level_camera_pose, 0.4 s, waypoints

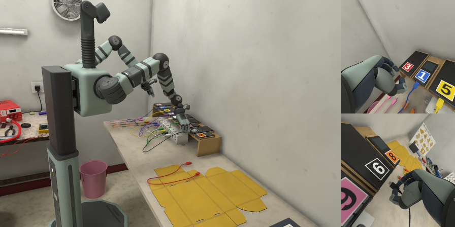R 125 540 1196, 5 100 1, 43 -1 -90, 3, tips 15 27 91, 15 48 92, 6 38 53, -8 36 47. L -89 445 1603, 49 87 6, 12 0 -99, 11, tips 14 -23 90, 15 -56 92, 5 -36 62, -8 -34 55. Base. Camera 647, 3 33 94, 100 -8 0
R531635549505600501543499410003t500500500i500500500m500500500r500500500 L478611651549587506512500401011t500500500i500500500m500500500r500500500 B500500500

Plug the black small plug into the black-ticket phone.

R532635549509600501545497411000t501510496i502490494
